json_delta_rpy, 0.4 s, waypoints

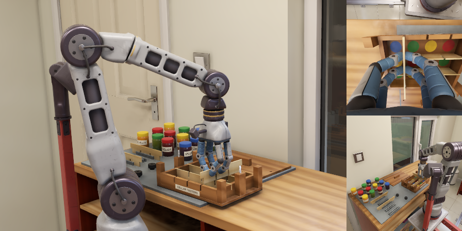R 565 -116 85, -3 -1 -100, -13 99 0, 0, tips 19 -7 145, 18 6 146, -18 6 146, -18 -7 146. Base. Camera -418 -1314 601, 56 80 -22, 81 -58 -5

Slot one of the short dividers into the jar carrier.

{"arm": {"position": {"x": 2.9, "y": 1.0, "z": -4.3}, "rotation": {"roll": 0.1, "pitch": -1.3, "yaw": 0.0}, "thumb": {"thumb_x": 0.0, "thumb_y": 25.5, "thumb_z": -16.7}, "index": {"index_x": 0.0, "index_y": -37.5, "index_z": -27.4}, "middle": {"middle_x": 0.0, "middle_y": -37.3, "middle_z": -28.2}, "ring": {"ring_x": 0.0, "ring_y": 38.0, "ring_z": -26.9}}, "base": {"forward": 0.2, "left": 0.0, "turn_left": 0.0}}
